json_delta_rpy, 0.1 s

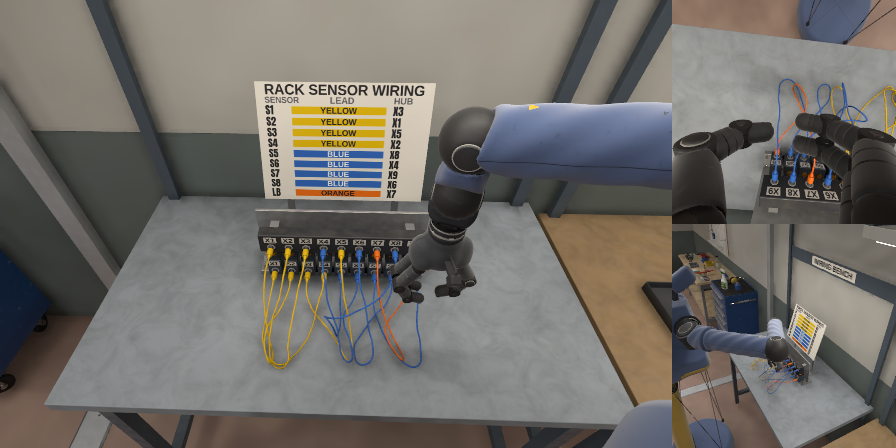R 559 -350 225, -1 0 -100, 1 100 0, 23, tips 0 -24 159, 15 22 160, -15 22 160. Base. Camera 124 -157 853, 72 -1 -70, -1 -100 0

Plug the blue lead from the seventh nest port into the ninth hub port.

{"done": true}
